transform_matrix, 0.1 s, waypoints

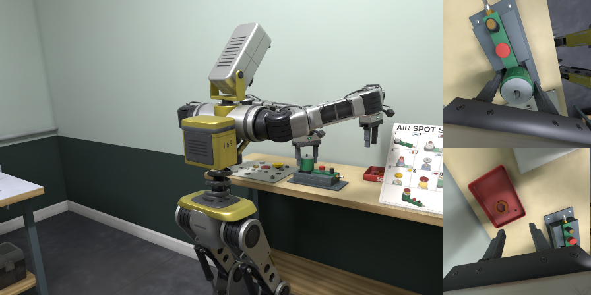R 544 -328 153, 0 0 -100, -100 8 0, 50. L 385 -122 82, 0 0 -100, -86 51 0, 66. Base. Camera -975 -908 536, 71 67 -23, 67 -74 -6
right matrix: -0.076 -0.997 0.001 0.544 -0.997 0.076 0.002 -0.328 -0.002 0.000 -1.000 0.153; gripper: 0.050
left matrix: -0.515 -0.857 0.003 0.385 -0.857 0.515 -0.001 -0.122 -0.001 -0.003 -1.000 0.082; gripper: 0.066
base: 0.000 0.000 0.000

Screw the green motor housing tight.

right matrix: -0.076 -0.997 -0.002 0.544 -0.997 0.076 0.003 -0.327 -0.003 0.002 -1.000 0.153
left matrix: 0.394 -0.919 0.003 0.385 -0.919 -0.394 0.003 -0.122 -0.001 -0.004 -1.000 0.083
